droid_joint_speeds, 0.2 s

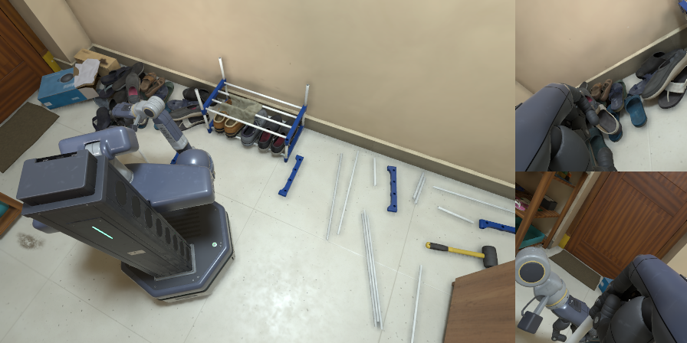R joints -18 49 -9 107 42 -93 -6, 426 112 578, 13 45 -89, 42 79 46, 0, tips 22 44 81, 18 43 123, 6 44 75, -10 40 66, -22 39 59. L joints 42 15 -36 106 29 -64 -19, 540 201 347, 33 -11 -94, -90 28 -34, 17, tips 17 -24 106, 17 -70 108, 6 -43 74, -10 -41 66, -21 -39 60. Torso joints 19. Base. Camera -473 -378 1586, 48 -4 -88, -18 -98 -5

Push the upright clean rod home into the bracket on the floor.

[0.01, -0.09, -0.01, 0.02, -0.01, 0.05, -0.04, 1.00, 0.000, 0.000, 0.000, -0.004, 0.011, 0.003, 0.000, 0.000, 0.000, 0.000, 0.000, 0.000, 0.000, 0.000, 0.000, 0.00, 0.00, 0.00, -0.01, 0.00, 0.00, 0.00, 0.82, 0.000, 0.000, 0.000, 0.000, 0.000, 0.000, 0.000, 0.000, 0.000, 0.000, 0.000, 0.000, 0.000, 0.000, 0.000, -0.001, 0.000, 0.000, 0.00]
